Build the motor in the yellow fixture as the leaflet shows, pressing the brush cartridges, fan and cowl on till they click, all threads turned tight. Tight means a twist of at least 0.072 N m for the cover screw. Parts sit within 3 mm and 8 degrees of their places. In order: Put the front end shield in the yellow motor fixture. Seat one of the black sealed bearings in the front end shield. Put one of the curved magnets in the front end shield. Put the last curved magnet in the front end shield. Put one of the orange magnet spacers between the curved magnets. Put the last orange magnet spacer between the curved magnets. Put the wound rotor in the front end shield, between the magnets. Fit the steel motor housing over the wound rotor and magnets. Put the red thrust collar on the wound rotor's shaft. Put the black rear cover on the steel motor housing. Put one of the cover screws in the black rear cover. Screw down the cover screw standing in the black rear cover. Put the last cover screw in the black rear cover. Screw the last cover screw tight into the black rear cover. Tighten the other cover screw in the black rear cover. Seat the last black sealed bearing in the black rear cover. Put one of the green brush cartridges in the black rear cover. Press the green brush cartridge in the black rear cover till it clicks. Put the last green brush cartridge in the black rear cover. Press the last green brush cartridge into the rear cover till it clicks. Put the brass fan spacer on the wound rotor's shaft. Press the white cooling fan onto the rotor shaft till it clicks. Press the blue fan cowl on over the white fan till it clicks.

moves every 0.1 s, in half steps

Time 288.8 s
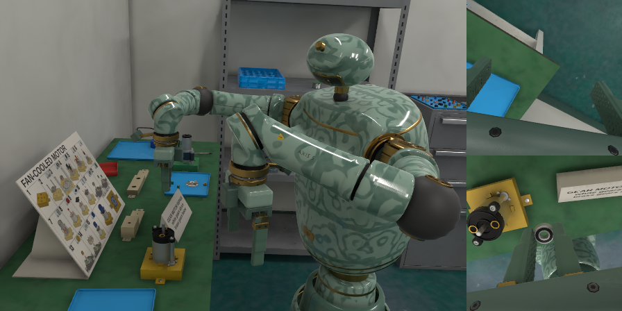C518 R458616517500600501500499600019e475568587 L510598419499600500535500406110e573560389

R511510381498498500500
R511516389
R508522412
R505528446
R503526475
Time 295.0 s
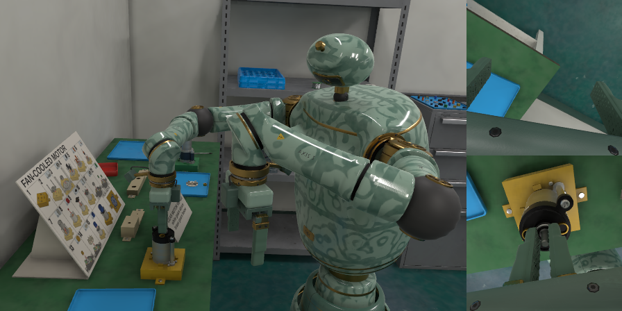C518 R460634492501600499498501600011e476579563 L510598419499600500535500406110e573560389

R502524502
R502530502
R502534502
R502536502
hold
hold
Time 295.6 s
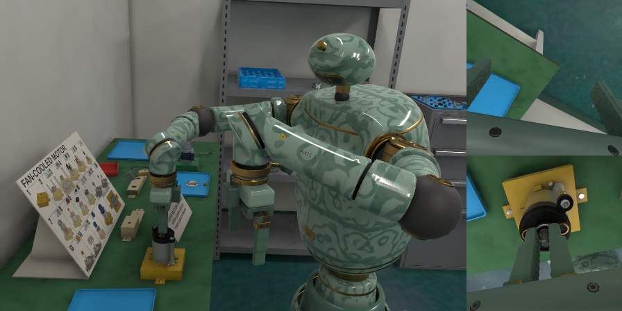C518 R460634492500600499498501600012e476579562 L510598420499600500535500406110e573560389

R502528502
R502518502
R502510502
R502502502
R502496502
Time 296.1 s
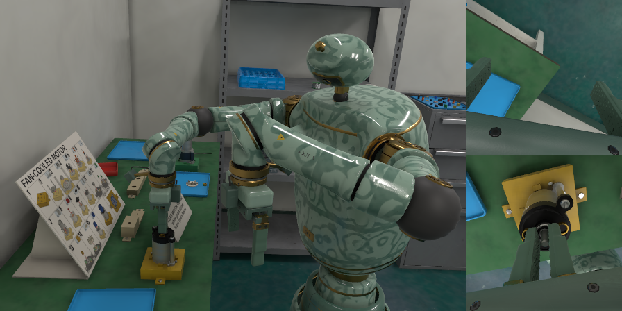C518 R460634492501600500498500600011e476578562 L510598419499600500535500406110e573561389

R502490500
R500478500
R500464500
R501446504500500502500
R501434514
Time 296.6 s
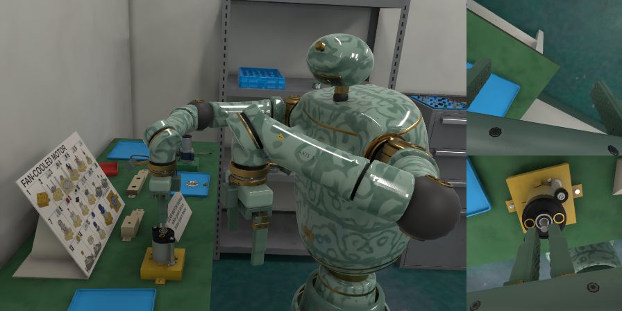C518 R460625492500600499498501600011e476574563 L510598419499600500535500406110e573560389

R498442556
R495462601500498500500
R491480631500496500500
R493492639502496500503
R494498636502496498500
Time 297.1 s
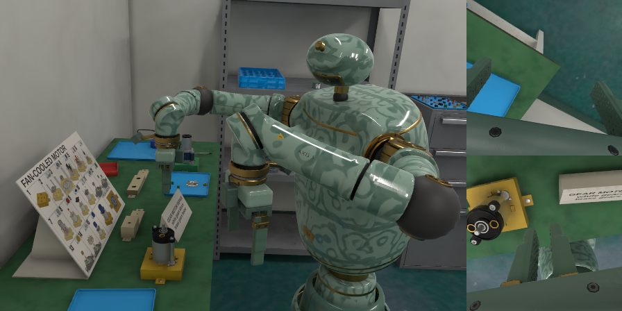C518 R458617517499600499496501600014e475568588 L509598420499600500535500406110e573560389

R494500636502496498500
R495500638502496500500
R495500638502496500500
R494500636502496498500
R492502637502496498503
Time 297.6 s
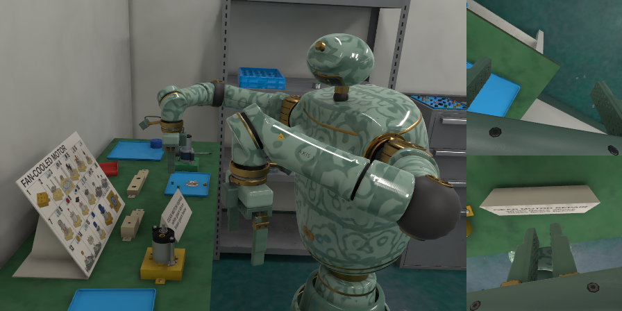C518 R457617553499600499492501600014e487568619 L510598419499600500535500406110e573560389

R492502637502496500500
R495500638502496500500
R495500638502496500500
R492502637502496500500
R493512632502496500500
